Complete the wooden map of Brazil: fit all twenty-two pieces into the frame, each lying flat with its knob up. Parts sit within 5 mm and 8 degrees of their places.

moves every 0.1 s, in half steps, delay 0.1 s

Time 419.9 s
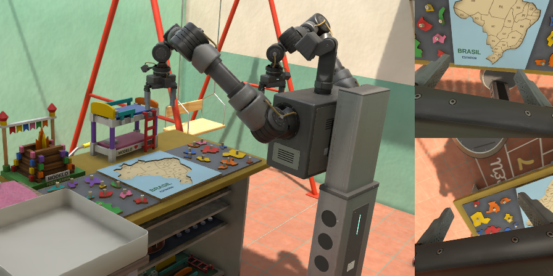C519 R573625733500600500427500432110e619547778 L463628708500600500573500568110e490555651

hold
R500496500 L500496500
R500488500e500488500 L500488500e500488500
R500476500e500476500 L500476500e500476500
R502464501e500464500 L502464501e500464500
R502454501e502456499 L502454501e502456501
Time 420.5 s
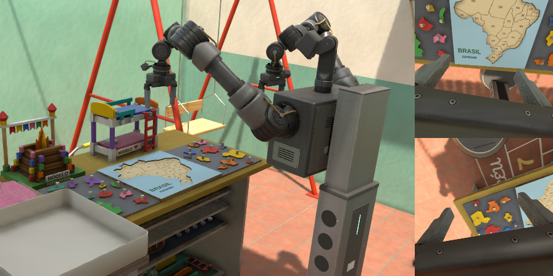C519 R573622733500600500427500432110e619543778 L463625708500600500573500568110e491551651

R500444500e505450497 L500442500e506450502
R500446500e503452497 L500446500e504452501
R501454498e500456500 L501454498e500456500
R500458500e500456500 L500458500e498458499
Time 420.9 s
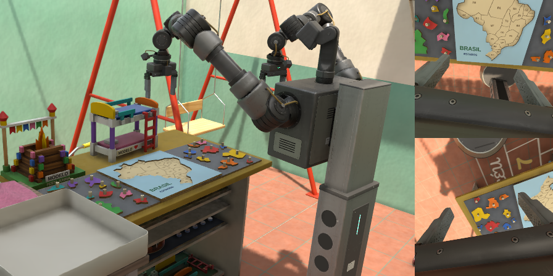C519 R574611733500600500427500432110e620533777 L463614708500600500573500568110e491541652

R500456500e500456500 L500456500e500456500
R500458500e500458500 L500458500e500456500
R500458500e500458500 L502458501e500458500
R500458500e498458501 L502458501e498458499
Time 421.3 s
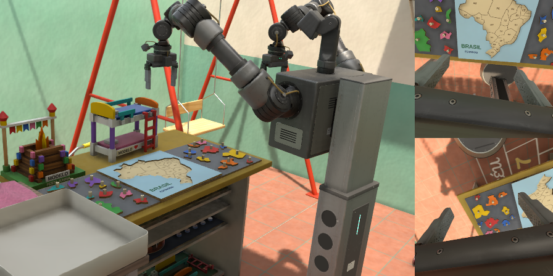C519 R573603733500600500427500432110e620525777 L463606708500600500573500568110e491533652

R500458500e498456501 L500458500e498456499
R500454500e500454500 L498454499e500454500
R500454500e500454500 L500454500e500454500
R502454501e500454500 L502454501e500454500
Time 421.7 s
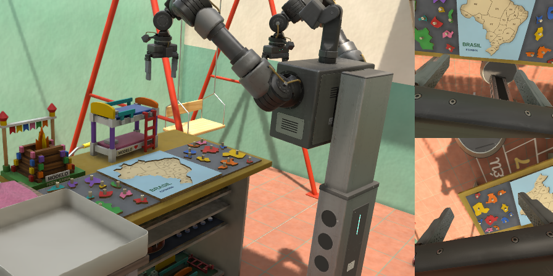C519 R573593733500600500427500432110e620515777 L462597708500600500573500568110e491523652

R502454499e500454500 L502454501e500454500
R500454500e500454500 L500454500e500454500
R500456500e500456500 L500456500e500454500
R500462500e498460501 L501462498e497458497
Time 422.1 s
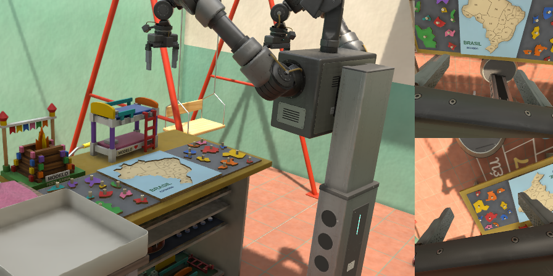C519 R573584733500600500427500432110e620506777 L463587708500600500573500568110e491514652

R500472500e495466505 L501472498e495466497
R500484500e495478503 L500484500e494480498
hold
hold
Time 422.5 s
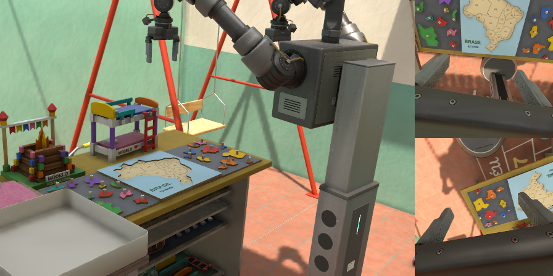C519 R573579733500600500427500432110e619501778 L463582708500600500573500568110e490509651

hold
hold
hold
B500500502
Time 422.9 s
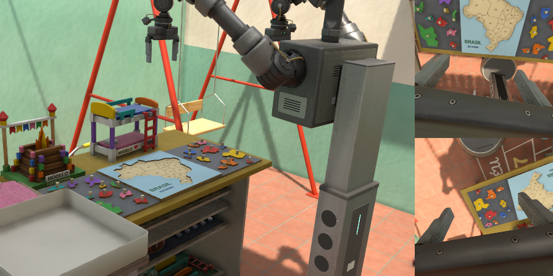C519 R573579733500600500427500432110e619501778 L463583708500600500573500568110e490510651

B502500509
B504500519
B507500529
L497500497 B509500538
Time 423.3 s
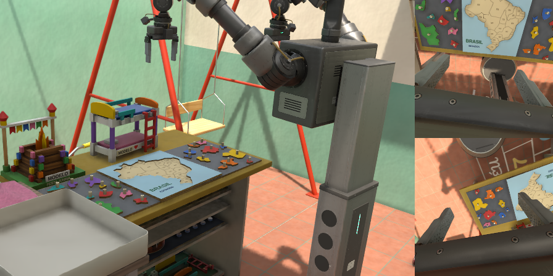C519 R571579732500600500429500429110e612501779 L461582703500600500571500571110e490510646

R497500497 B510500546
B512501555
L499500496 B513501561
B515501567
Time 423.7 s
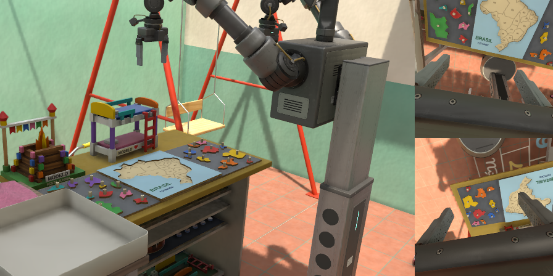C519 R558579727500600500441500420110e591501779 L454582682500600500559500580110e492509629

B516501571
R498500499 B517501577
B517501579
B518501580
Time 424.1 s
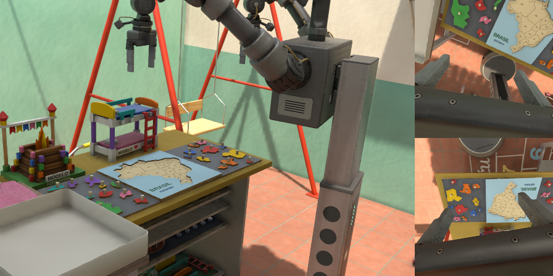C519 R541579716500600500460500409110e561501775 L449582650500600500540500591110e499510605

L503498497 B518502582
B517502580
B517501577
R502498499 B517501572
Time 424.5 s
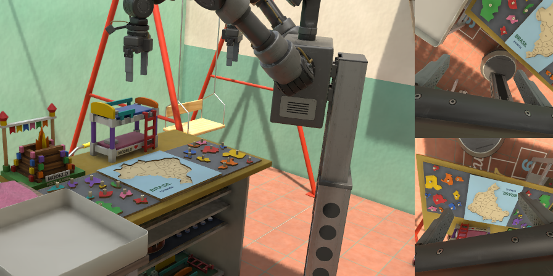C519 R526579700500600500483500401110e532501762 L453583613500600500517500599110e512510583

B516501570
B514501566
L501500502 B513501559
B511501550
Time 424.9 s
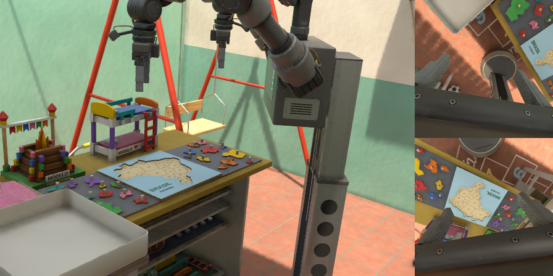C519 R516579685500600500504500400110e510501747 L463583585500600500496500600110e526510567

L501498502 B510501543
R501500504 B507501534
L499498504 B505501524
B503501515
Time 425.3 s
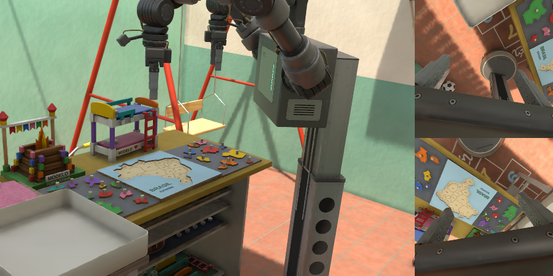C519 R513579675500600500516500401110e500501737 L472583569500600500484500599110e535510560

R501498504 L498498506 B502500504
B505500492
B512500476
B520500459
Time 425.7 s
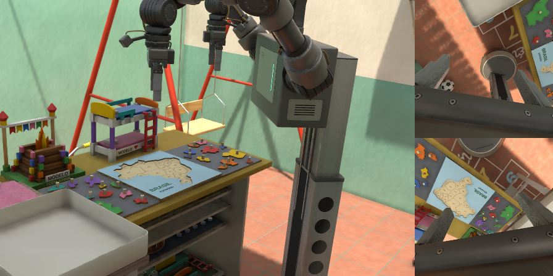C519 R512579675500600500516500401110e498501739 L471582569500600500484500599110e530510561

R491504504 B526499445
L488504505 B531498434
B534498430
B535498429
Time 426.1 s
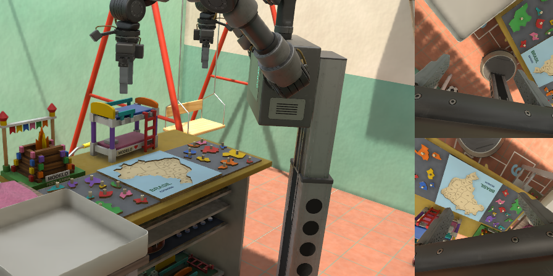C519 R499579687500600500499500400110e498501753 L441583589500600500501500600110e497510573

B534498430
R504498501 B530498437
B526499447
B520499459
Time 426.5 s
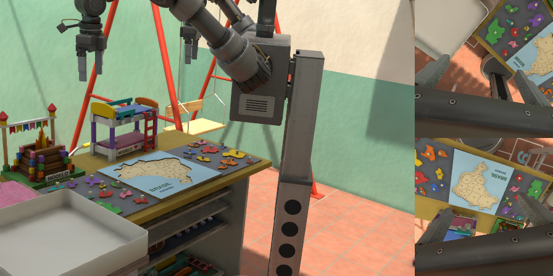C519 R489579704500600500480500402110e500501768 L413583620500600500520500598110e466510591

L505498497 B512499474
R505498495
R506498493 L508496492
hold
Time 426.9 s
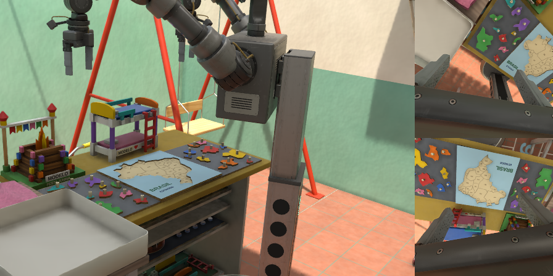C519 R486579710500600500473500404110e502501772 L405583631500600500527500596110e459510597

hold
hold
hold
R499500504
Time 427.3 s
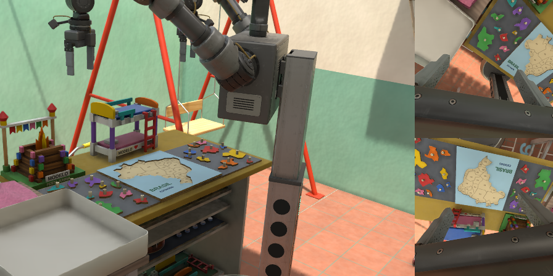C519 R487579709500600500474500403110e501501771 L406582629500600500526500597110e459510596

hold
hold
hold
hold
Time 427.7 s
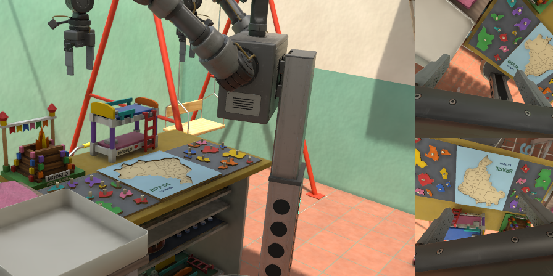C519 R487579709500600500474500403110e501501771 L406582629500600500526500597110e459510596

R495520517500514500460 L500520506500502500460
R493542533500530500460 L505540514500504500460
R490568553500538500460 L509566521500506500460
R487584565500540500460 L509582527500506500460
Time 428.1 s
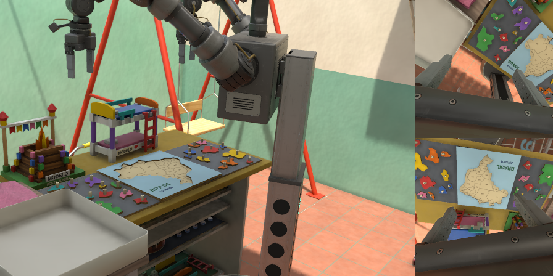C519 R486585713500600500462500408084e498506776 L406588631500600500528500596090e457513594

R489594572500542500460 L509590527500506500460
R492594570500542500460 L509590527500504500460e472540497
R496596567500542500473 L511592528500506500467
R502594563500540500500e482564551 L513592528502506501500e463560498
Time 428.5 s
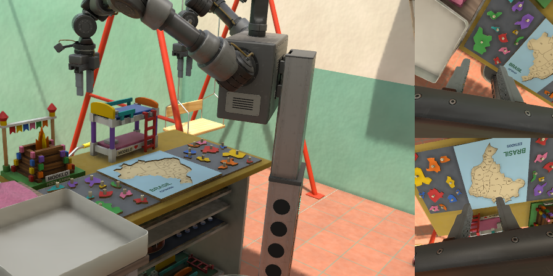C519 R484604727500600500437500423027e492520788 L408606636500600499531500595032e450522594

R505594559500540500500 L513592528502506501500e463566500
R505596557500542500500 L512594526502504501500e465564507
R508598556500542500500 L511594528500506500500e464570509
R513596553499540502500e493560533 L511592528500506500500
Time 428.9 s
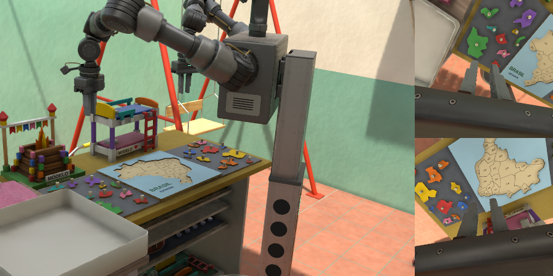C519 R484623739500600500417500444021e489535798 L411625642500600500535500594021e443536595

R516596550501540502500e493554527 L511594528500506500500
R518596548502540501500e496570532 L514594526500506500500e470570519
R523598545500542500500e498588537 L514596526502506501500e473582517
R525600544500542500500 L511598528502506501500
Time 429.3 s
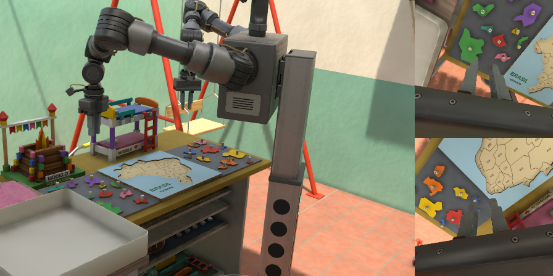C519 R488643749500600500405500470021e488549805 L413644648500600500539500592021e437550599

R528600541500540500500 L511598528
R531600539500540500500 L511598528500504500500
R534600536501542502500 L513598528499506502500
R539602533501542502500 L513598528499506502500
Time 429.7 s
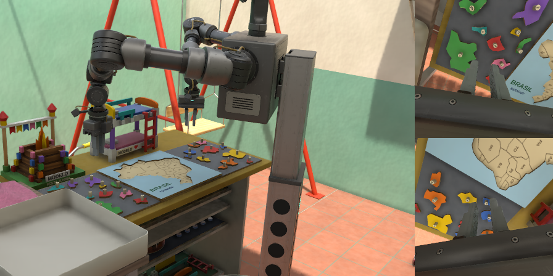C519 R493664758500600500400500499021e491569812 L415665653501600500542500591021e433565605

R542602530500540500500 L511598528502506501500
R542600528500540500500 L510598525500506500500e498584531
R536582520500538500500 L509580521500506500500e502570525
R527558514499534502500 L508558515e503550519
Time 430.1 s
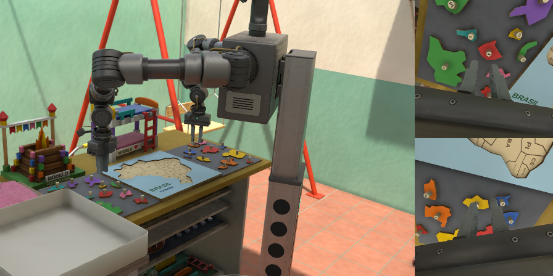C519 R502685764500600500404500527021e499588818 L418685659500600500546500589021e432581612

R515530506499522502500 L502538507501502502500e503526513
R508516502500512500500 L504536501
R501500498 L500526500
R500496500 L499522502
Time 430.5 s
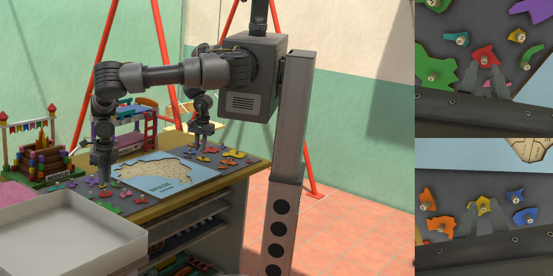C519 R504691765500600500409500541021e502592819 L418693660500600500547500588021e433586615

R500498500 L499516502
R500502500 L500510500
hold
L501500498
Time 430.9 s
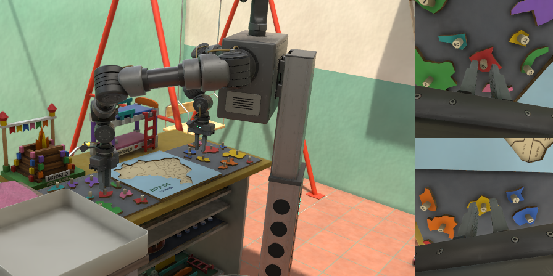C519 R504690765500600500409500541021e502592819 L418696661500600500547500588021e433588615

hold
hold
hold
L500502500
L500508500
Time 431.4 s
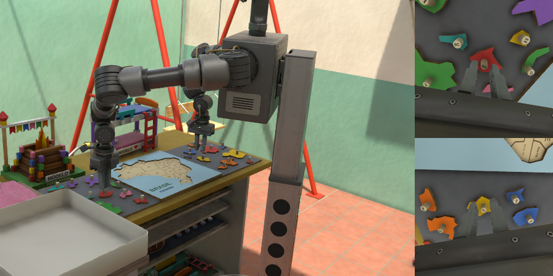C519 R504690765500600500409500541021e502592819 L418696660500600500547500588021e433588615

L502518501
L502526501
L502524501
L499518502
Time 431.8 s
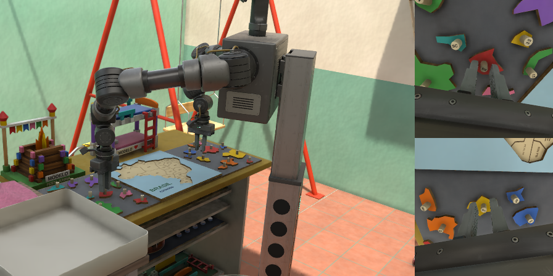C519 R504690765500600500409500541021e502592819 L418700660500600500547500588021e434591616

hold
L500504500
hold
hold
hold
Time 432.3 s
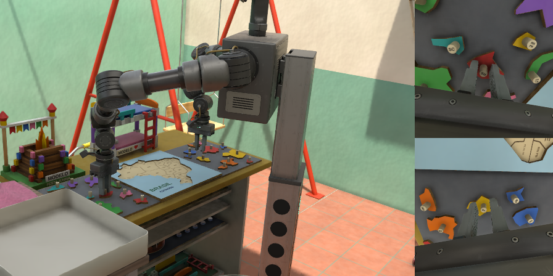C519 R504690765500600500409500541021e502592819 L418702661500600500547500588021e434592616

L500500500500500500479
R500502500
hold
R499500502
R501498502500504500500 L500492500
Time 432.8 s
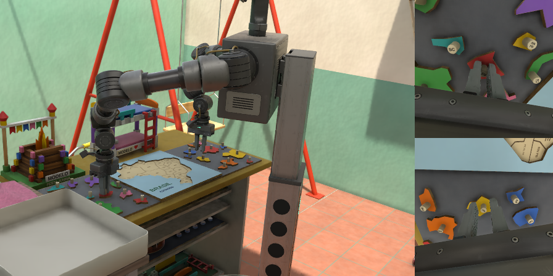C519 R504691765500600500409500541021e502592819 L418702661500600500547500588011e434592616

R505500503500514500500 L500478500
R511500507500522500500 L500462500500502500500
R518498511500524500500 L502450501501504498500e492458492
R522496512500524500500 L505452503500512500500e493458496
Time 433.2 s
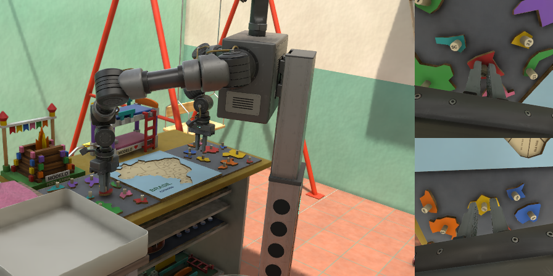C519 R505691766500600500413500550021e505592821 L418696661499600500548500588011e433587615

R523496514500526500500 L512466507500524500500
R521498514500526500500 L520480511500534500500
R521500514500526500500 L527492514499538498500
R522498512500526500500 L533496517498538499500
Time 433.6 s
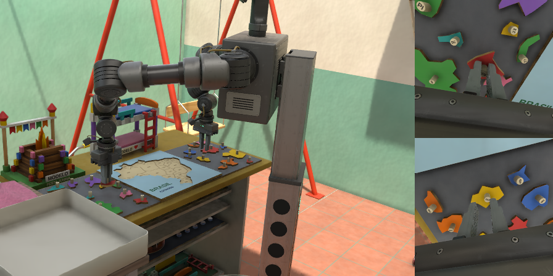C519 R510690769500600500424500565021e509592824 L421690662500600500563500578011e432582616

R521496514500526500500e535510518 L536498520500540500500
R521498514500526500500e537512516 L536498522500540500500
R521498514500526500500e535508516 L536496520500540500500
R521498514500526500500 L537496518500540500500e501508513
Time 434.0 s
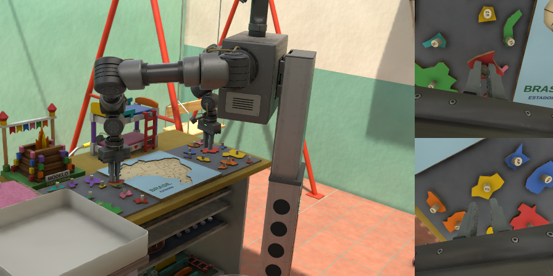C519 R514690772500600500437500578021e516593828 L428690666500600500582500557011e432581620

R519498513500524500500 L537498518501540498500e501512504
R522498512500526500500 L535500518501540498500e501508513
R522498512502526501500 L534498519500538500500e500500523
R521498514500526500500 L534496519500540500500e500492525
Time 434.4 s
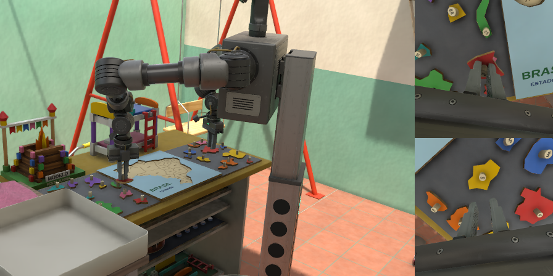C519 R518689774500600500452500588021e521593831 L435689670501600500595499532011e432582622

R521498514500524500500 L536498520500540500500
R521498514500526500500 L536498520500540500500
R521498514500526500500 L536498520500540500500
R521500514500526500500 L534498519500540500500
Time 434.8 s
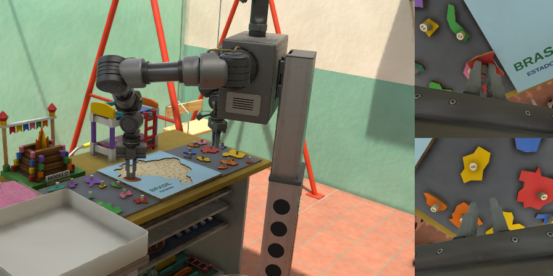C519 R523689777500600500469500595021e528593834 L443689674500600500600500504011e432581628

R521500514500526500500 L535498518500540500500
R521500514500526500500 L537500518500538500500
R521500514500526500500 L536500520500538500500
R522500512500526500500 L536500520501540498500e505494536
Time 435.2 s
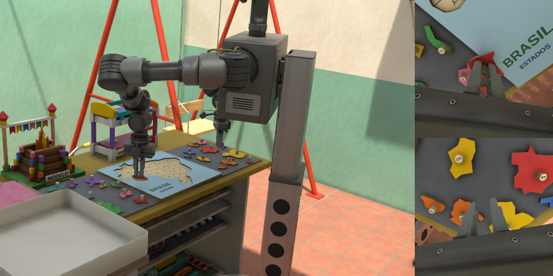C519 R527689780500600500487500599021e535592836 L450689678500600500597500477011e433582634

R522500512500526500500 L534498519501540498500
R521500514500526500500 L536498520500540500500
R519500513500524500500 L536500520500540500500
R519500513500524500500 L535500518500540500500
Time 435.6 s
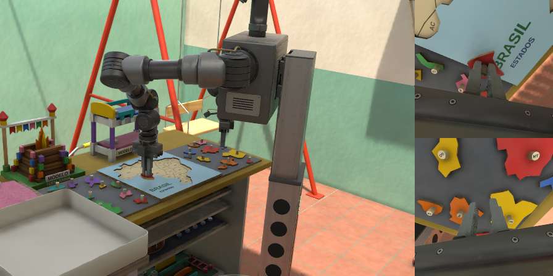C519 R531689783500600500506500600021e543591838 L457689682501600500587500450011e434581641

R522500512500526500500 L535500518500540500500
R522500512500526500500 L534500519500540500500
R521500514500526500500 L536500520500540500500
R521502514500526500500 L536500520500540500500
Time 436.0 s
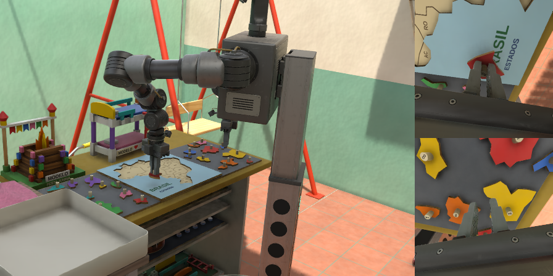C519 R535689785500600500523500597021e551589840 L464689686501600500569499428011e436581648

R521502514500526500500 L537500518500538500500e514498541
R521502514500526500500 L534500519500540500500e515494543
R521500514500526500500 L534500519500540500500
R522502512500526500500 L534502519500540500500
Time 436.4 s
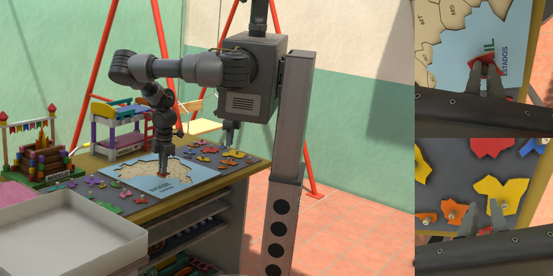C519 R539689788500600500541500591021e558587840 L471689690500600499546499411011e439580656

R522502512500526500500 L535502518500538500500e514518526
R519502513500526500500 L535502518500540500500e511524520
R519502513500524500500 L537502518500540500500
R521502514500526500500 L536502520500540500500e516520527
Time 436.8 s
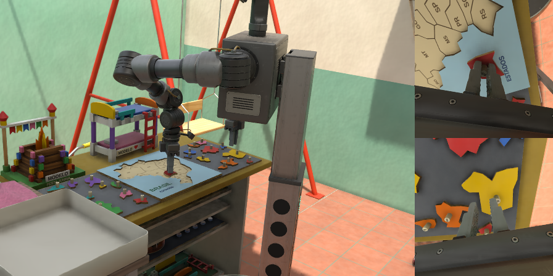C519 R543690791500600500557500582021e566585841 L478689694500600499520499402011e441584662

R522502512500526500500 L534502519500538500500e515528521
R520502511500524500500 L534502519500538500500e517524523
R514500508500522500500 L534502519500540500500e515524521
R509506505500518500500 L536502520500540500500e517528521
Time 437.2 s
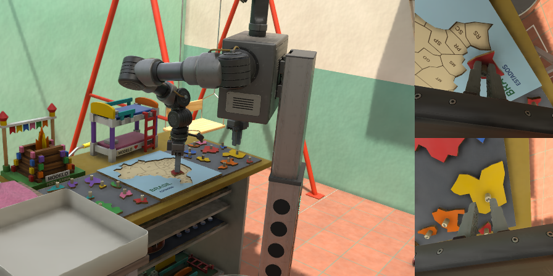C519 R548690794500600500570500571021e572583840 L485690698500600499492499400011e445589667

R503516503 L536502520500540500500e520522526
R501522502500504500500 L531502517500538500500e519504530
R500522500 L524502513500536500500e513504520
R500518500 L514508508500528500500e509518506
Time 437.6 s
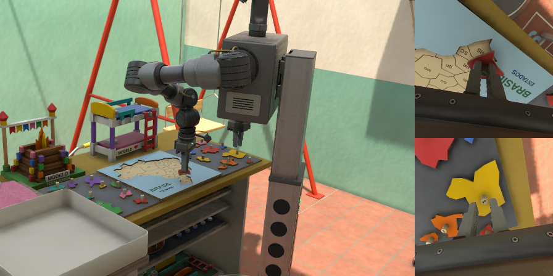C519 R548694794500600500575500566021e571584840 L492690702500600499465499406011e449592672

R501512498 L507516504500516500500e505532495
R501506498 L502524501e505534491
L501532498e505532491
L501530498e503522495
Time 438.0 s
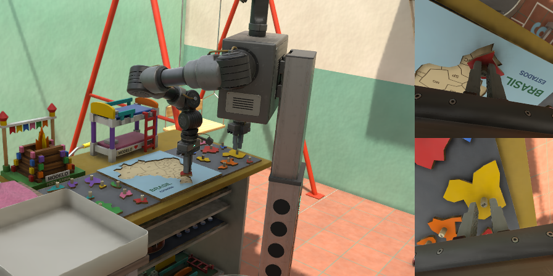C519 R548696794500600500575500566021e570585840 L493694703500600499456499410011e450598671

L500520500
L500508500
hold
hold
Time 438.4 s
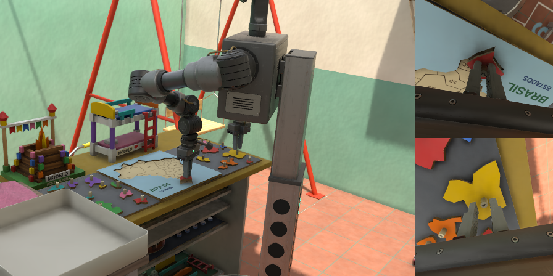C519 R548696794500600500575500566021e570585840 L493697703500600499456499410011e450600671

hold
R501504498 L502500501
R503508497 L502502501
R503518497
R502524499e499518498 L501506498
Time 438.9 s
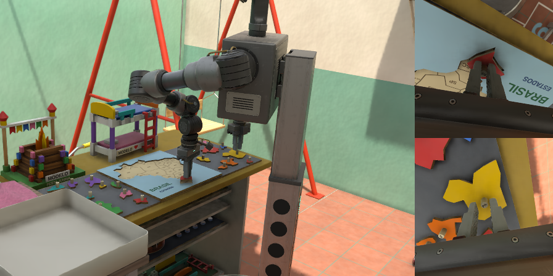C519 R549697794500600500575500566021e569586840 L493698703500600499456499410011e450600671

R500524500e499520496 L501510498
R500518500 L500514500
L500512500
L500508500
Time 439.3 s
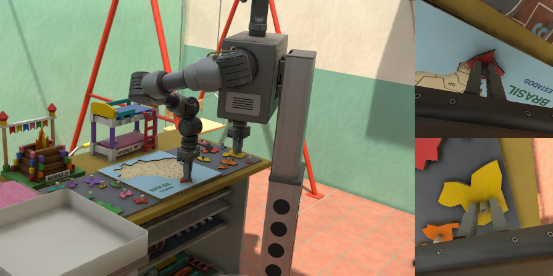C519 R549701794500600500575500566021e568589840 L493700703500600499456499410011e451602670

L498504499
hold
L501500498500498500500
R500500500
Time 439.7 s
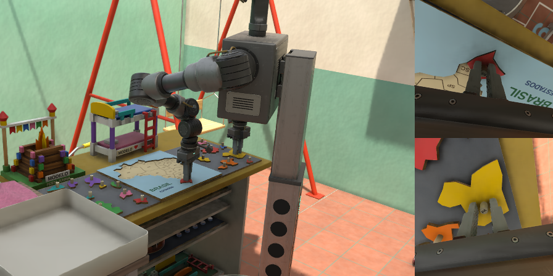C519 R549701794500600500575500566021e568589840 L493700703500600499456499410011e451602670

L500500500
R500500500500500500479 L500500500500500500510
hold
hold
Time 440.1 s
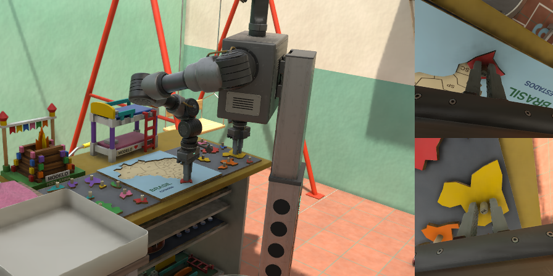C519 R549702794500600500575500566012e569589840 L493700702500600499457499410020e451602670

hold
R500492500 L500494500
R500478500 L500482500
R498464499 L498468499
